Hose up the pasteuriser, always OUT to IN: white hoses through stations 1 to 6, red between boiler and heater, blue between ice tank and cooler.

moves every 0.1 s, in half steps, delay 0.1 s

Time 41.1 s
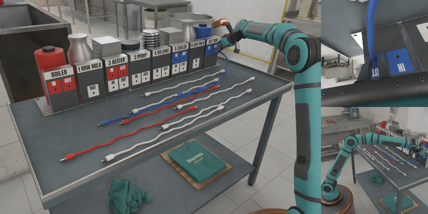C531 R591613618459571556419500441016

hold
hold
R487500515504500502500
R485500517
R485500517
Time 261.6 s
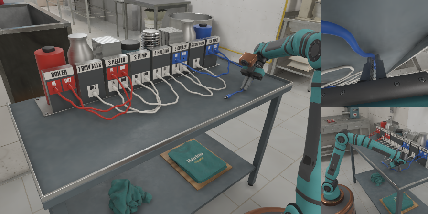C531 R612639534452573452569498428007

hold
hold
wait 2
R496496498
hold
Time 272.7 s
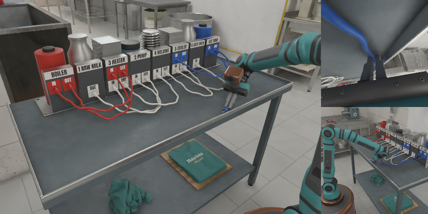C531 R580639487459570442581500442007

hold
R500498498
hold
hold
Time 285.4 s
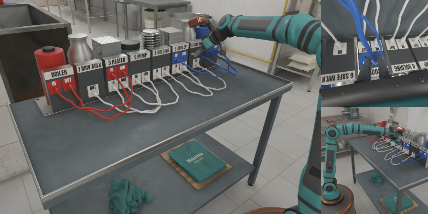C531 R547601560451574546432500427016

R472560566502530500500
R477558549502516500500
R482548533
R491528519
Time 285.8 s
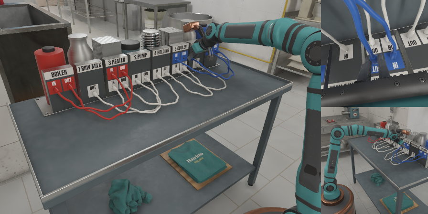C531 R542612571460573555420501440016

hold
hold
R502498498
hold
hold
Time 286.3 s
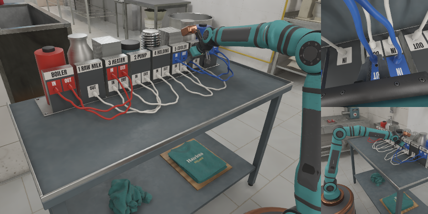C531 R541614573460573555420501440016

R500492504500500502500
R499486510502502504500
R495486512
R493490512
R493494510
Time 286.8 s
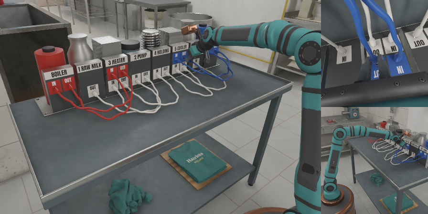C531 R541613575459572556419500441016

R493496512
R491498513
R491498513
R489498515502500502500
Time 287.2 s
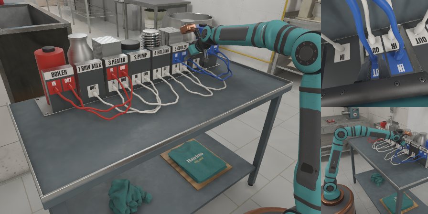C531 R539613577459572556419500441016

R487500519
R485500521504500504500
R487500521
R485500523506500504500
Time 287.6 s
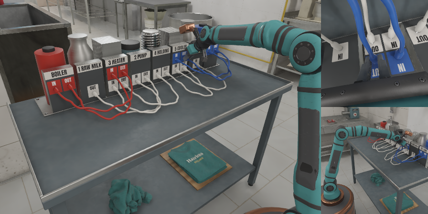C531 R538613578459572556419500441016

R483500525
hold
R491500515
R498498504502500500500
R506498494
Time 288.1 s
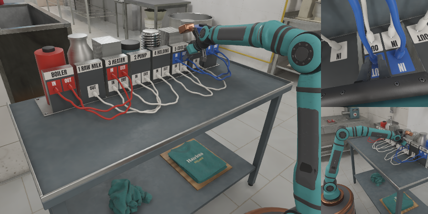C531 R537613579458572556420500441016

R508498492500500498500
R508498492
hold
hold
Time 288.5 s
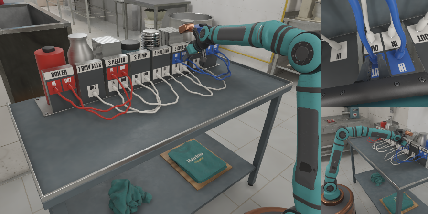C531 R537613579458571556420500441016

R502496496500500500500 B500500500
hold
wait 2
R502496498
hold
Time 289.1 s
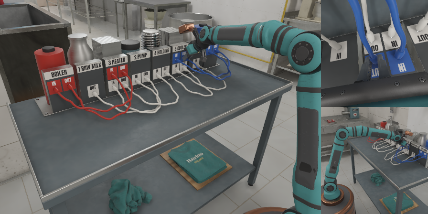C531 R537613579459571557419500441016

hold
hold
R502496498500500500514
hold
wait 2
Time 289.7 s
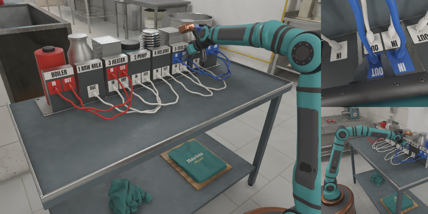C531 R537613579459571556419500441030

hold
R506488492
R511474483502500502500
R517460475508500506500
R517456473513500509500
R512458469515500509500
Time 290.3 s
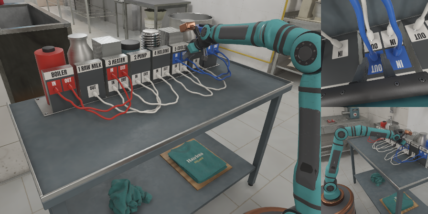C531 R539609577457569558419500441030

R508464464517500509500
R502470458515498509500
R497478454
R487490455504500504500
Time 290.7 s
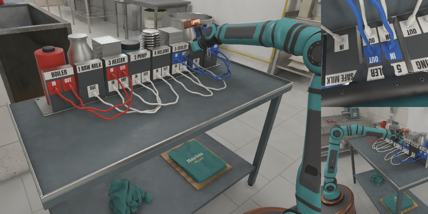C531 R540603570453561564420501440030

R478500459
R470510462
R468512468
R475510475
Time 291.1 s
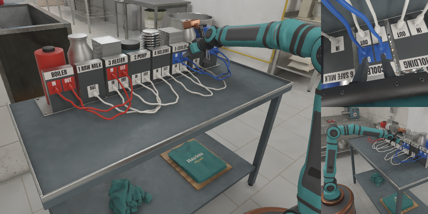C531 R536603563453560565420501441030

R485506485
hold
hold
hold
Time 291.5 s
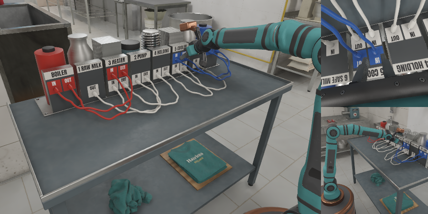C531 R533605561453560565420501441030

R504512502
R506528506
R506542508502500502500
R504546506
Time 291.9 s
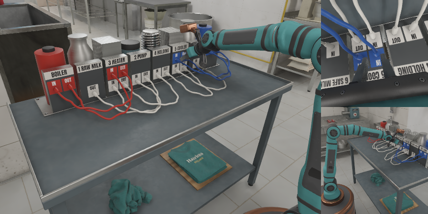C531 R534609562453560565420501440030

R502546504502500504500
R500544502
R498546502
R494546502
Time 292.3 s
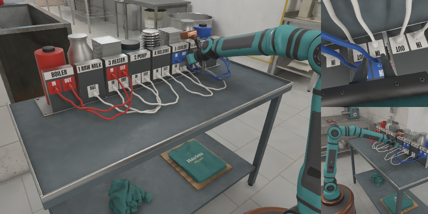C531 R534617563452558565420500440030

R490546505
R488544509
R483538515
R479528521
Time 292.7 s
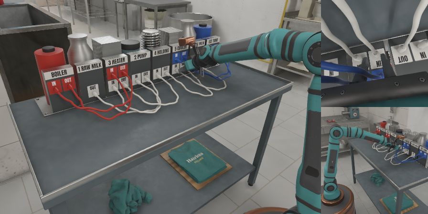C531 R532626565452558565420500440030

R477518525502500502500
R479510523
R487502515
R494500506500500500500
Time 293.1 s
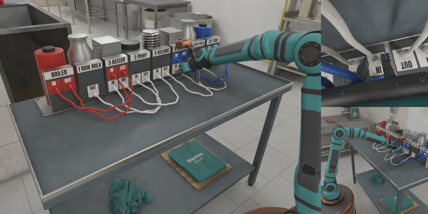C531 R528629569452558566420500441030

hold
R500496500500500500470
R500496500
hold
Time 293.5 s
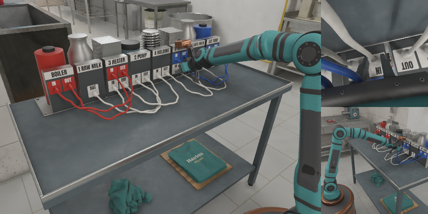C531 R528629569452558566419500441017

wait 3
R498498506
R495498510502500502500
R491498515504500502500
R487498519
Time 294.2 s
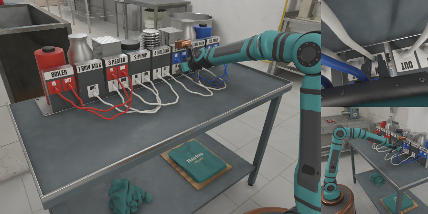C531 R528629569451558566420500440016

R487498521504500502500
R487498523
hold
R489500521
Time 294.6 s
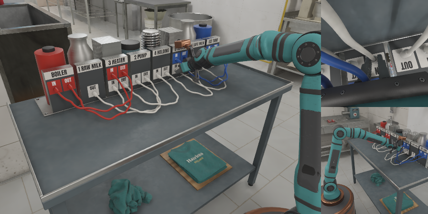C531 R527629569451558565420500440016

R493500512
R498498506502502500500
R502498502
R504498500
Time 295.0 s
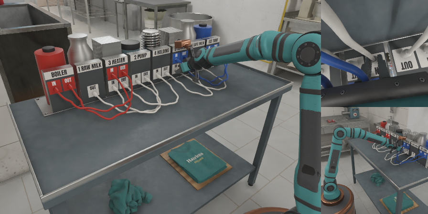C531 R527629569451557566420500440016

hold
hold
R502496498500500500500
hold
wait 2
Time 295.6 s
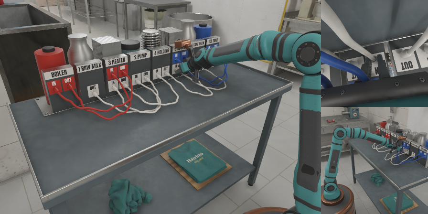C531 R527629569451557566420500440015

R504496498500500500514
hold
hold
R500498498
R500498498
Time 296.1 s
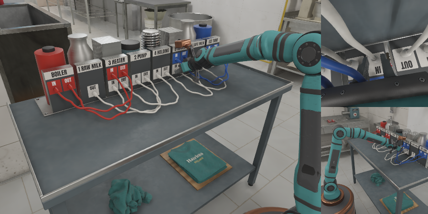C531 R528628569451557566420500440029

R506496492
R515494485
R523486477
R529478472
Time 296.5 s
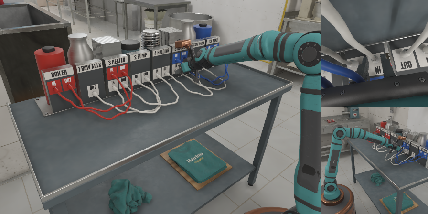C531 R529628567451557566420500440029

R527462472
R525446477
R519436481
R517428483
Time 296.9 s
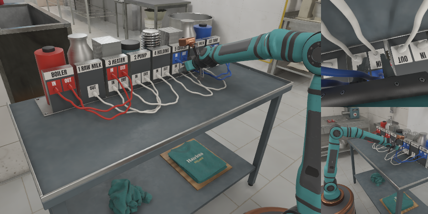C531 R533622563451557566420500440029

R517428481
R517428477500502500504
R518430471498502498500
R516430469496500498507
